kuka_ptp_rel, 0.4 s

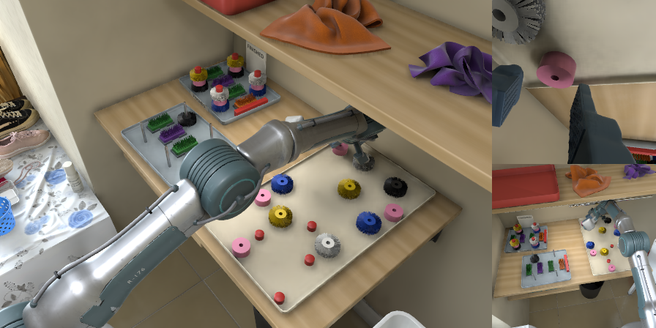R joints 1 62 42 36 60 -72, 862 116 55, 32 51 -80, -84 54 0, 48. Torso joints 26. Base. Camera 155 -412 816, 43 57 -70, 79 -61 -1

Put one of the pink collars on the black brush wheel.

PTP_REL {A1 -1.02, A2 3.93, A3 -4.66, A4 -0.47, A5 -0.01, A6 1.41}
